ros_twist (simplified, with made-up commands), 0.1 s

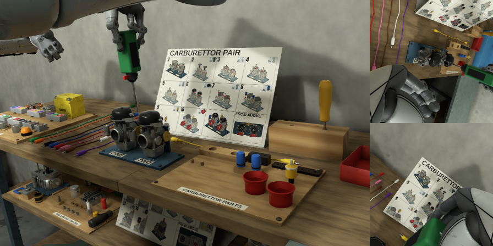R 620 66 1137, 0 0 -100, 100 5 0, 35, tips 14 21 134, 26 73 135, 5 73 134, -11 47 60. L 576 360 1159, -58 -80 18, -27 39 88, 22, tips 15 -31 134, 25 -69 136, 6 -70 135, -11 -70 131. Base. Camera -33 -636 1204, 74 60 -30, 61 -79 -8

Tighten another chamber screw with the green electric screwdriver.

right_twist: {linear: {x: 0.005, y: 0.084, z: -0.008}, angular: {x: -0.01, y: 0.01, z: -0.19}}
right_gripper: {position: 0.020}
right_thumb: {thumb_x: 0.000, thumb_y: 0.000, thumb_z: 0.000}
right_index: {index_x: 0.000, index_y: 0.000, index_z: 0.000}
right_middle: {middle_x: 0.000, middle_y: 0.000, middle_z: 0.000}
right_ring: {ring_x: 0.000, ring_y: 0.000, ring_z: 0.000}
left_twist: {linear: {x: 0.000, y: 0.004, z: -0.001}, angular: {x: 0.00, y: 0.00, z: 0.00}}
left_gripper: {position: 0.022}
left_thumb: {thumb_x: 0.000, thumb_y: 0.000, thumb_z: 0.000}
left_index: {index_x: 0.000, index_y: 0.000, index_z: 0.000}
left_middle: {middle_x: 0.000, middle_y: 0.000, middle_z: 0.000}
left_ring: {ring_x: 0.000, ring_y: 0.000, ring_z: 0.000}
cmd_vel: {linear: {x: 0.000, y: 0.000}, angular: {z: 0.00}}
